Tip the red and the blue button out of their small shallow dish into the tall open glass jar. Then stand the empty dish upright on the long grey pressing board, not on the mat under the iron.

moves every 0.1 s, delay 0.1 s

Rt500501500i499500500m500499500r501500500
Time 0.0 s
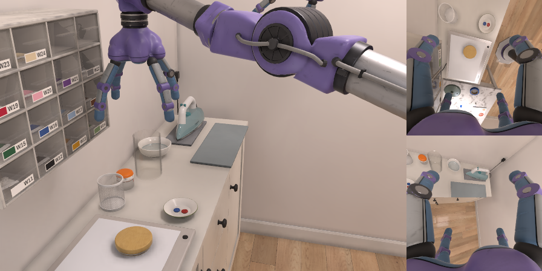C523 R563528557457573552582508557196t500390679i609500679m500609679r391500679 L463571464500600501572500570195t500610679i610500679m500390679r390500679

R496502499498500501500t500505500i495500500m500495500r505500500
R491506499496499502500
R484511498493497502500t500504500i496500500m500496500r504500500
R478515496489496504500t500503500i497500500m500497500r503500500
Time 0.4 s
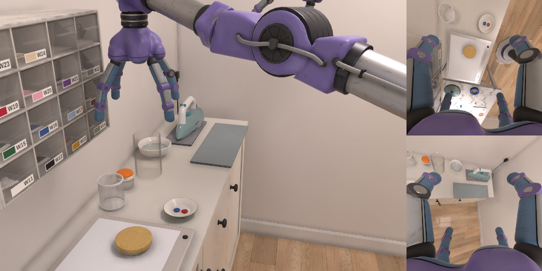C523 R559530556454575547581513558189t500396679i604500679m500604679r396500679 L463571464500600500572500570195t500610679i610500679m500390679r390500679

R473518494486496505500t500499500i499500500m500499500r501500500
R468521494484496506500t500505501i490500502m500490502r510500502
R465522493484495506500t500501500i500500499m500500499r500500499
R465522492483495507500t500507501i490500502m500490502r510500502
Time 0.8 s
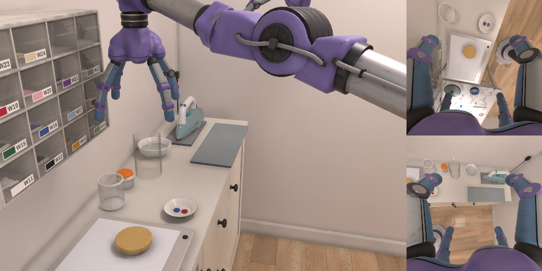C523 R546540553446580527576532557179t500399680i598500680m500598680r402500680 L463571464500600500572500570195t500610679i610500679m500390679r390500679

R466522493483495507500t500499499i504500499m500504499r496500499
R466523493483495508500
R467523492483495508500
R468523491483496508500
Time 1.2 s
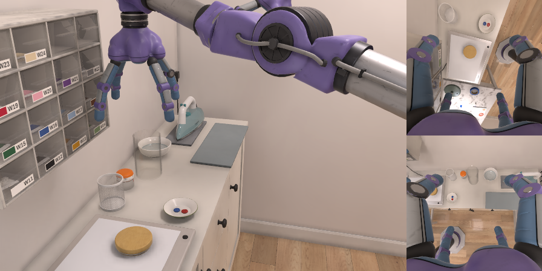C523 R531550549437578503568553551183t500399679i601500679m500601679r399500679 L463571464500600500572500570195t500610679i610500679m500390679r390500679

R469523492483496509500
R469523492483497509500
R472522493484499509500
R475521493486500509500
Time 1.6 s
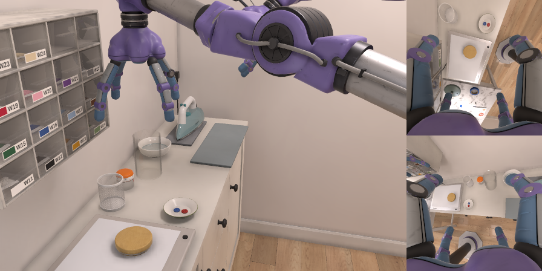C523 R518559544429568482559572538184t500398679i601500679m500602679r399500679 L463571464500600500572500570195t500610679i610500679m500390679r390500679

R479521493486500509500
R482521492487500509500
R484520490487501509500
R487519490488502508500
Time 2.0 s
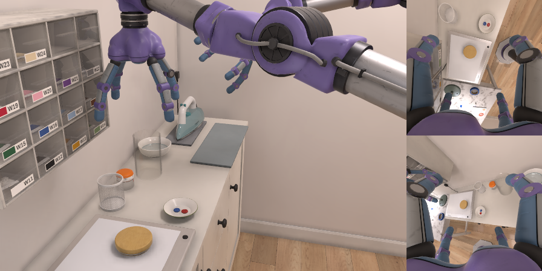C523 R510567540421553471549585522184t500398679i601500679m500602679r399500679 L463571464500600500572500570195t500610679i610500679m500390679r390500679

R490519490488503508500
R492519491488504508500
R495520492488505508500
R498522493489507507500
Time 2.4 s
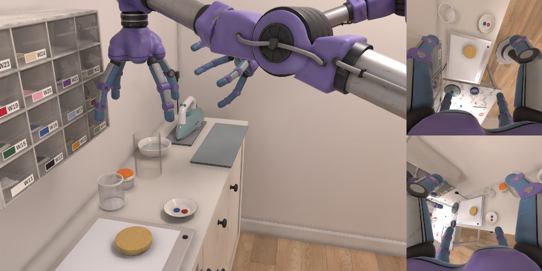C523 R506575537414538467539592503184t500398679i601500679m500602679r399500679 L463571464500600500572500570195t500610679i610500679m500390679r390500679

R501526493489509506500
R504528494489511506500
R506530492490512505500
R506528491491512504500
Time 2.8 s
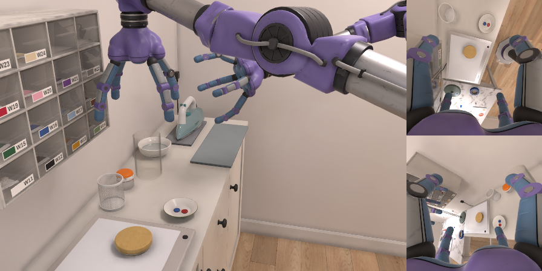C523 R507587534406526476530594483184t500398679i601500679m500602679r399500679 L463571464500600501572500570195t500610679i610500679m500390679r390500679

R504524490493512503500
R503520489494512502500
R501517490494511501500
R499515491494510500500
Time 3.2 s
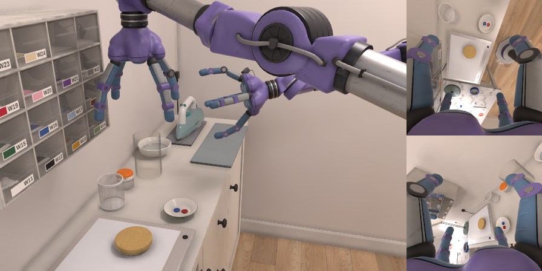C523 R509596530403520491522592469184t500398679i601500679m500602679r399500679 L463571464500600501572500570195t500610679i610500679m500390679r390500679

R497515491495510498500
R496515490495509497500
R496515490494508497500
R494517490494508496500
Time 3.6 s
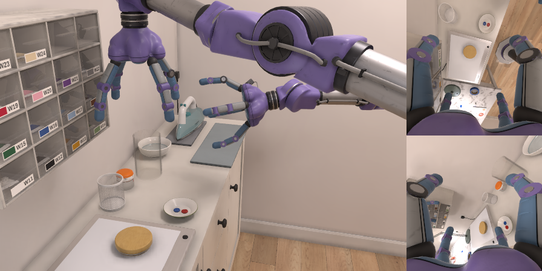C523 R507602527403523502520589459184t500398679i601500679m500602679r399500679 L463571464500600500572500570195t500610679i610500679m500390679r390500679

R493518488494507495500
R491518486494506493500
R490519485494505492500
R487520483494505492500
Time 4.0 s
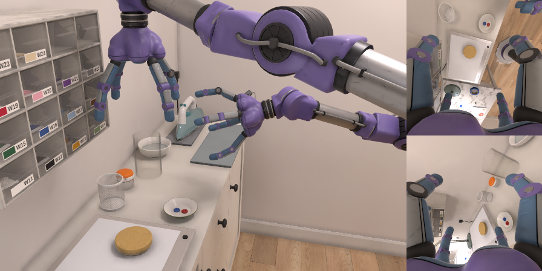C523 R504611521406533509524582449184t500398679i601500679m500602679r399500679 L463571464500600500572500570195t500610679i610500679m500390679r390500679

R485521482493504491500
R482521481493504490500
R479522481493504488500
R477523481493504487500
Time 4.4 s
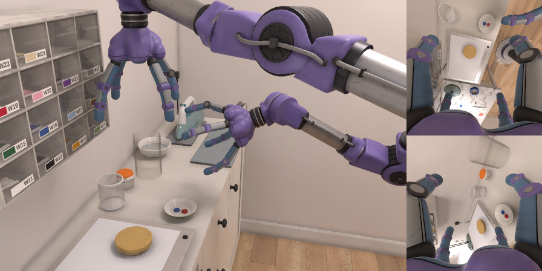C523 R496621513412547510532573439184t500398679i602500679m500602679r399500679 L463571464500600500572500570195t500610679i610500679m500390679r390500679

R475524479492504486500
R473526476491504485500
R473524476493504486500
R477520479494504487500
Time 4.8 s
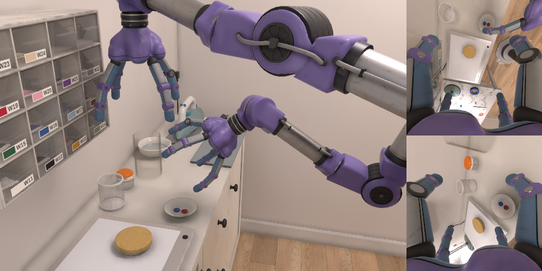C523 R485632503424565508541557429184t500398679i602500679m500602679r398500679 L463571464500600500572500570195t500610679i610500679m500390679r390500679

R483515483495504489500
R488511487497503492500
R493506492
hold
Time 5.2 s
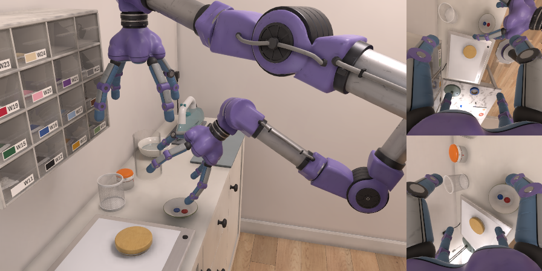C523 R480637498433573507545548425184t500398679i602500679m500602679r398500679 L463571464500600500572500570195t500610679i610500679m500390679r390500679

R500501500499500499500
hold
R500500500500500500500
hold
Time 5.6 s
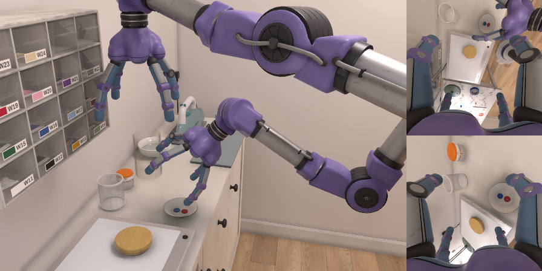C523 R480638497433574507545548424184t500398679i602500679m500602679r398500679 L463571464500600501572500570195t500610679i610500679m500390679r390500679

hold
R499504500
R497510500
R495516500
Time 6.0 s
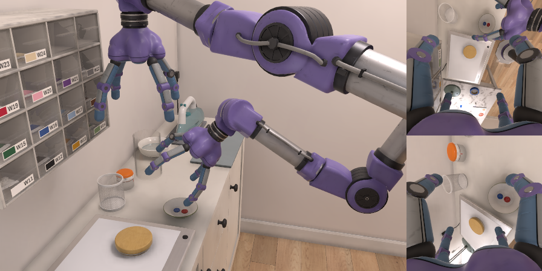C523 R479640497433574507545548424184t500398679i602500679m500602679r398500679 L463571464500600501572500570195t500610679i610500679m500390679r390500679

R494520500
R493522500500500501500
R492523500
R493521501
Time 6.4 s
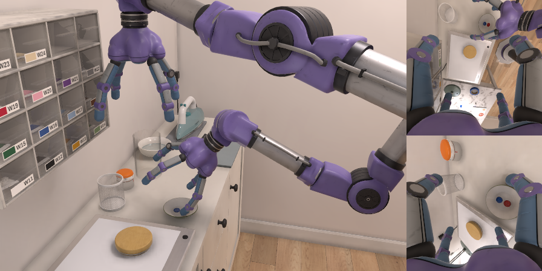C523 R476649497433574506545548424184t500398679i602500679m500602679r398500679 L463571464500600501572500570195t500610679i610500679m500390679r390500679

R493518501t500503501i499500500m500499500r501500500
R494515500t500514500i489500500m500489500r511500500
R496512500
R497508500t500508499i489500499m500489499r511500499
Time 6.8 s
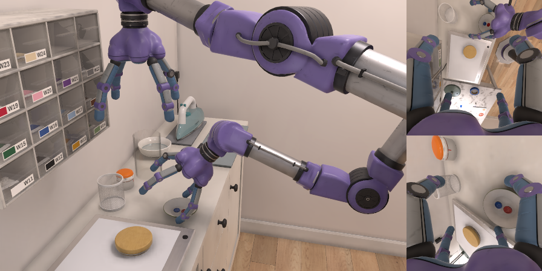C523 R473656498433574507545548424164t500410679i593500679m500593679r407500679 L463571464500600501572500570195t500610679i610500679m500390679r390500679

R498506500t500503500i489500500m500489500r511500500
R499503500t500502500i496500500m500496500r504500500
Rt500505500i495500500m500495500r505500500
Rt500499500i498500500m501498500r501500500
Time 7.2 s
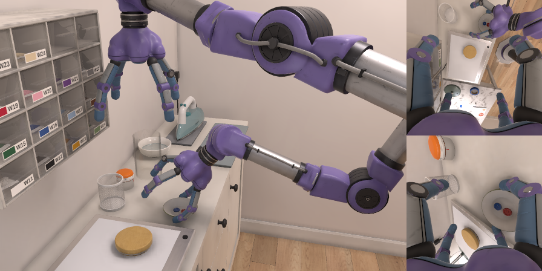C523 R473657498432573507545548424153t500414679i586499679m499586679r415500679 L463571464500600501572500570195t500610679i610500679m500390679r390500679

R501501500t500501501i489501501m501489501r511500501
R501501500t500509501i477501500m501477500r522500500
R501501500t500519501i466501498m501466498r532500498
R501501500t500515500i470503498m503470498r524500497
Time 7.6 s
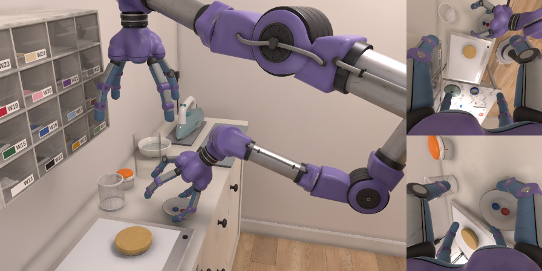C523 R473658498432573507545548424134t500424680i577493679m493577679r436500679 L463571464500600501572500570195t500610679i610500679m500390679r390500679

R501501500t500495499i505505500m505505500r483500500
R501500500i510508499m508509499
Ri511509499m509510499
Ri505508499m508504499
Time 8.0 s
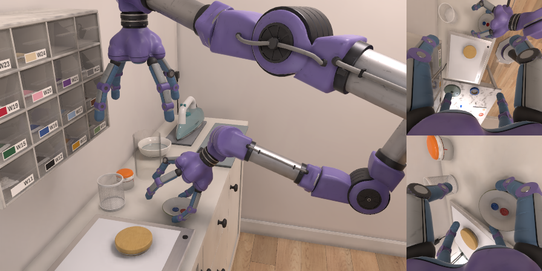C523 R474658498432573507545548424144t500420679i583497679m497583679r422500679 L463571464500600501572500570195t500610679i610500679m500390679r390500679

Ri502508500m508502500
Rm508500500
Ri499506500m506498500r499500500
R501499500i497505500m505497500
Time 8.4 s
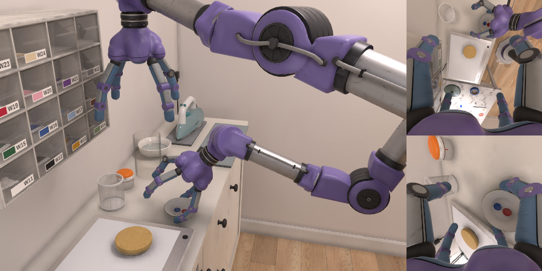C523 R473658498432573507545548424147t500419679i586501678m501586678r420500679 L463571464500600501572500570195t500610679i610500679m500390679r390500679

R501495500i496505500m505496500
R500487500i494504500m504495500
R499479500i493503501m503493501
R498472502500501500500i492502501m503492501
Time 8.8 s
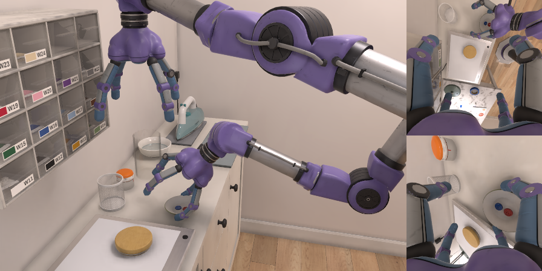C523 R473652498432573507544548424149t500419679i587502678m502587678r419500679 L463571464500600501572500570195t500610679i610500679m500390679r390500679

R497468506499502500500i491502501m502491501
R492464513497505499500i490502501m502490501
R487463521495507499500i489502501m502489501
R483463529494509499500i489502500m503489500
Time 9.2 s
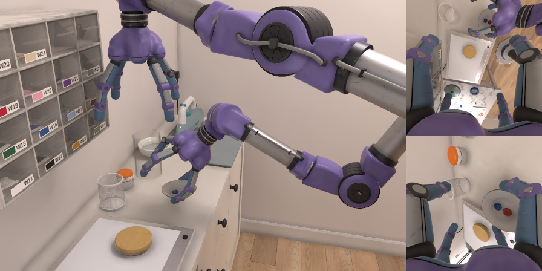C523 R470638503433574508539545420146t500419679i585500679m500585679r419500679 L463571464500600501572500570195t500610679i610500679m500390679r390500679

R481466535493512499500i489503500m503489500
R479468539492513499500i489504500
R478472540491514499500m504490500
R478474542491515499500i489505500m505489500
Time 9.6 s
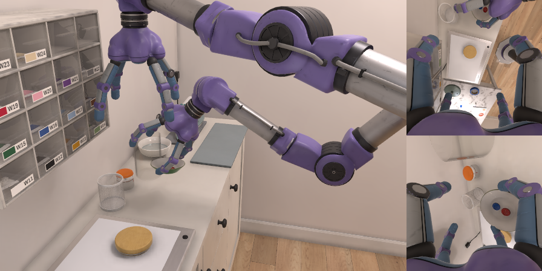C523 R461624520436576512523534409145t500419679i583499679m498583679r419500679 L463571464500600501572500570195t500610679i610500679m500390679r390500679

R477476543491515499500
R477478544491515499500m506489500
R478481544491515499500i489506500
R480484539493514499500m507489500
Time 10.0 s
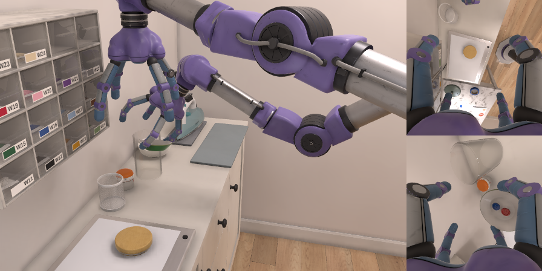C523 R452615539440579514502519402144t500419679i583498678m498582679r419500679 L463571464500600501572500570195t500610679i610500679m500390679r390500679

R484488531494512499500
R489492522496509500500i488507501m507488500
R492495516497506500500m508488500
R496498508i488508501
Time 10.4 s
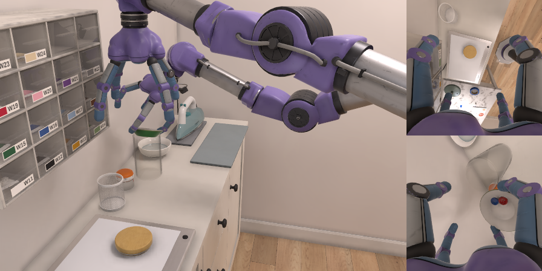C523 R447611550444581516489512401144t500419679i582498679m498582679r419500679 L463571464500600501572500570195t500610679i610500679m500390679r390500679

R498499502500501500500
Ri487509500
Rm509487500
hold
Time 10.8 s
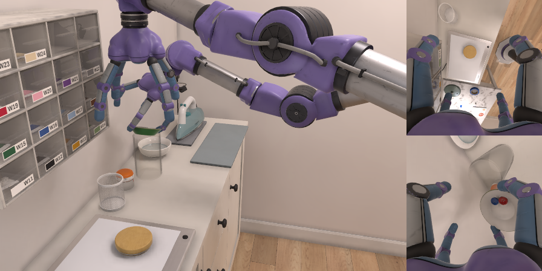C523 R446611551444581517488512401144t500419679i583499679m499583679r419500679 L463571464500600501572500570195t500610679i610500679m500390679r390500679

R500500501498501501500
R500500503495502501500i486509499
R500501506492503502500i486510499m510486500
R500500508489504503500
R501501510487506504500
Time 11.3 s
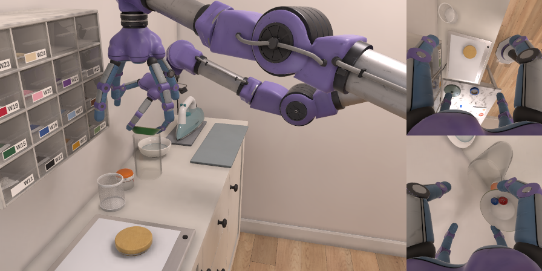C523 R446612552442581512484503401144t500419679i582499679m499583679r419500679 L463571464500600501572500570195t500610679i610500679m500390679r390500679

R500501511485507504500m510485500
R500502511484507505500i485511500
R499503511484506506500
R499504511484506506500i485511499m511485500
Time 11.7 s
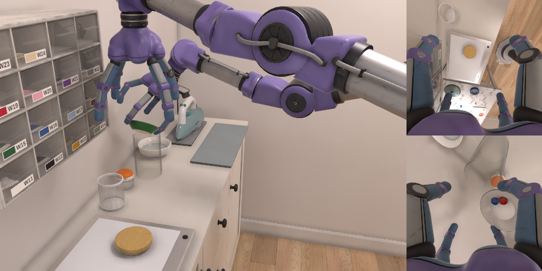C523 R446613556437578500475480405144t500419679i582499679m499583679r419500679 L463571464500600501572500570195t500610679i610500679m500390679r390500679

R499503512484507506500i485512499m511484500
R500504512484507507500i484512499
R500505512485507508500
R500505512486507508500
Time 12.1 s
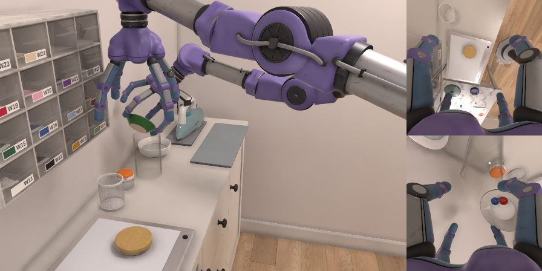C523 R445614561429570489469455416144t500419679i583499678m499583679r419500679 L463571464500600501572500570195t500610679i610500679m500390679r390500679

R501505511486507508500
R502504511486508509500i483513500m512483500
R502505511486508510500m512483499
R502505510486507510500
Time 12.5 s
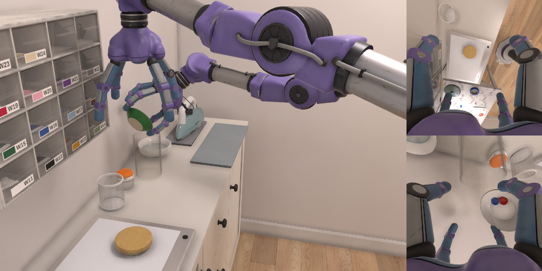C523 R445616565419557485467435431144t500419679i583499679m499582679r419500679 L463571464500600501572500570195t500610679i610500679m500390679r390500679

R503505510487507511500i482513499
R504506509487508511500m512483499
R505507508487508511500i481513499
R506506508488508512500m513482499
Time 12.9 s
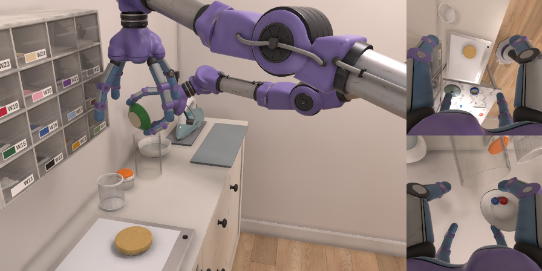C523 R446617570410541485471418450144t500419679i583499679m499582679r419500679 L463571464500600501572500570195t500610679i610500679m500390679r390500679

R507507508489508512500
R508507506489508513500i480514499
R508507505489507513500
R508508504490507512500
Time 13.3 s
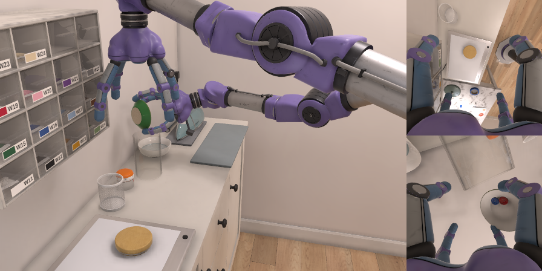C523 R449620573403522491482407467144t500419679i583499679m499582679r419500679 L463571464500600501572500570195t500610679i610500679m500390679r390500679

R506506504491506511500i479514499m514482499
R505506502493505509500
R504504501496504506500m514481498
R502503500498502504500
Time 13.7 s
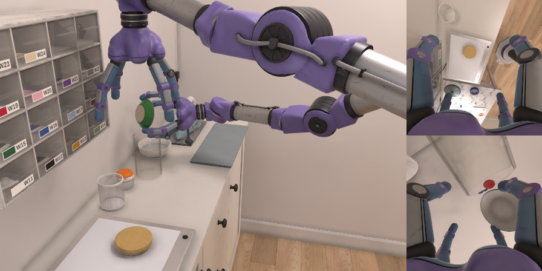C523 R451622575400507497494402479144t500419679i583499679m499582679r419500679 L463571464500600501572500570195t500610679i610500679m500390679r390500679

Ri478515499
hold
hold
Ri477515499m515481499
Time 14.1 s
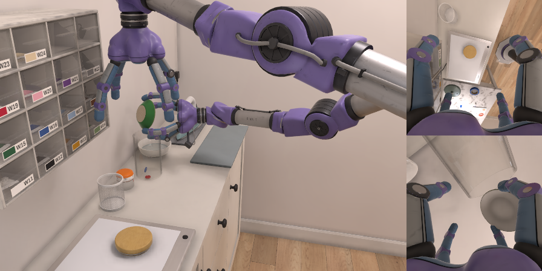C523 R451622575400505498496402480144t500419679i583499679m499582679r419500679 L463571464500600501572500570195t500610679i610500679m500390679r390500679

hold
hold
Ri477516498
Rm516480498
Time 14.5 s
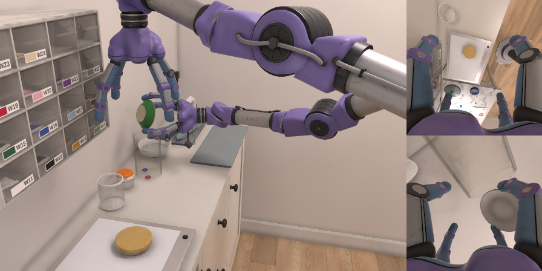C523 R451622575400505498496402480144t500419679i582499679m499582679r419500679 L463571464500600501572500570195t500610679i610500679m500390679r390500679

R501498500501499498500
R501495501503498495500i477516498m516479498
R502493503506497493500
R503491505508496491500
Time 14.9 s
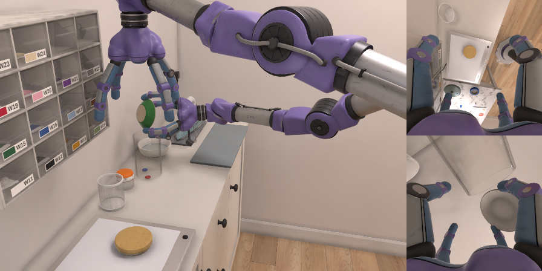C523 R452621575401511496490404475144t500419679i582499679m499583679r419500679 L463571464500600501572500570195t500610679i610500679m500390679r390500679

R506490508509494489500i476516498
R509488510510494488500
R511488511512494487500i476517498m517478498
R512487512512494487500
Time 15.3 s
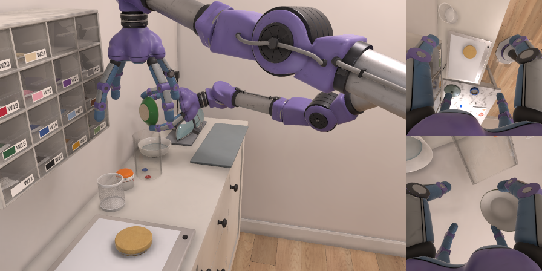C523 R456617579405529491477412459144t500419679i582499679m499583679r419500679 L463571464500600501572500570195t500610679i610500679m500390679r390500679

R514488514512493488500
R516488515513493488500m517477498
R518488516513494488500
R519488516513494489500i475517497
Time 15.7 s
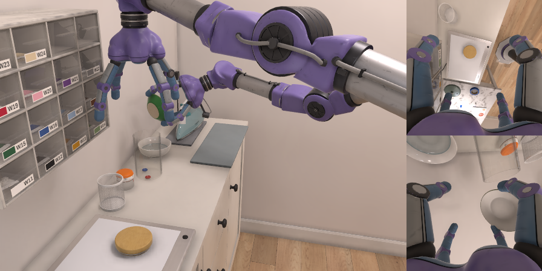C523 R463613585413547490467427441144t500419679i582499679m499583679r419500679 L463571464500600501572500570195t500610679i610500679m500390679r390500679

R520489517513494489500
R520491517513494489500i475518497m517476498
R521493517514494490500
R522498517514494490500
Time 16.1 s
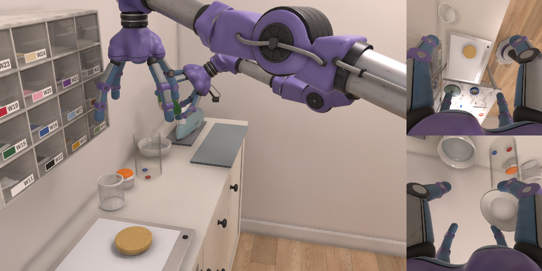C523 R472609592422562494463447424144t500419679i582499679m499583679r419500679 L463571464500600501572500570195t500610679i610500679m500390679r390500679

R522501517514494490500
R522503517514494491500m518475498
R523506517515494491500
R523510516515494491500
